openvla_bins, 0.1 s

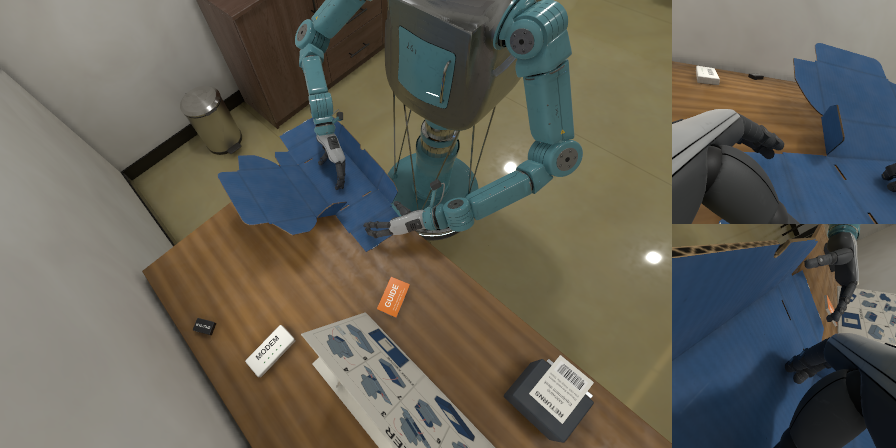R -18 -166 1171, -20 66 72, 53 70 -49, 96, tips 14 -17 121, 22 108 123, 4 106 125. L 138 -26 1040, -49 -26 83, 77 -58 27, 96, tips 15 12 123, 21 -106 124, 4 -107 125. Base. Camera 960, -14 -46 -88

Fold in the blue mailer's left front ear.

128 128 128 128 128 128 245 129 129 128 128 127 128 128 128 128 135 121 134 122 120 125 255 128 128 128 128 128 128 128 128 128 128 128 128
